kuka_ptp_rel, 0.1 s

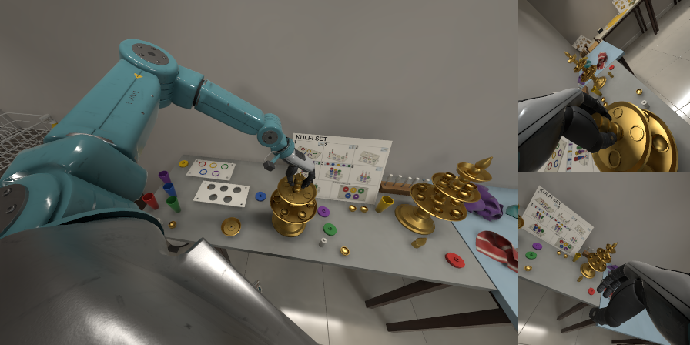R joints 66 85 -48 125 80 -71 29, 409 -353 417, 1 1 -100, 98 20 1, 30, tips 15 25 124, 24 70 125, 6 70 125. L joints 110 48 -132 105 95 -23 -1, 470 186 256, 0 0 -100, -61 79 0, 20, tips 15 -30 124, 24 -64 125, 7 -65 125. Torso joints 460. Base. Head 39 46. Camera 90 50 699, 55 44 -72, 63 -78 0

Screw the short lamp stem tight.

R: PTP_REL {A1 -0.01, A2 0.14, A3 -0.05, A4 0.06, A5 0.05, A6 0.13, A7 -0.02}
R: GRIP(30.3)
L: PTP_REL {A1 -4.94, A2 0.74, A3 6.93, A4 -2.86, A5 4.66, A6 -5.71, A7 -11.51}
L: GRIP(4.5)
